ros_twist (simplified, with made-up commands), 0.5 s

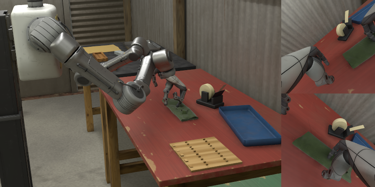R 629 -13 38, -29 -1 -96, 96 0 -29, 28, tips 13 19 134, 16 81 135, 7 47 80, -11 43 71. L 645 203 75, 0 0 -100, -100 7 0, 24, tips 14 -22 134, 16 -79 135, 7 -47 80, -11 -44 71. Base. Camera 49 -1749 680, 23 92 -31, 97 -25 -4

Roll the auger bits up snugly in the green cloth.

right_twist: {linear: {x: 0.074, y: 0.000, z: 0.008}, angular: {x: 0.00, y: 0.00, z: 0.00}}
right_gripper: {position: 0.029}
right_thumb: {thumb_x: 0.000, thumb_y: 0.000, thumb_z: 0.000}
right_index: {index_x: 0.000, index_y: 0.002, index_z: 0.000}
right_middle: {middle_x: 0.000, middle_y: 0.000, middle_z: 0.000}
right_ring: {ring_x: 0.000, ring_y: 0.000, ring_z: 0.000}
left_twist: {linear: {x: 0.000, y: 0.000, z: 0.000}, angular: {x: 0.00, y: 0.00, z: 0.00}}
left_gripper: {position: 0.024}
left_thumb: {thumb_x: 0.000, thumb_y: 0.000, thumb_z: 0.000}
left_index: {index_x: 0.000, index_y: 0.000, index_z: 0.000}
left_middle: {middle_x: 0.000, middle_y: 0.000, middle_z: 0.000}
left_ring: {ring_x: 0.000, ring_y: 0.000, ring_z: 0.000}
cmd_vel: {linear: {x: 0.000, y: 0.000}, angular: {z: 0.000}}
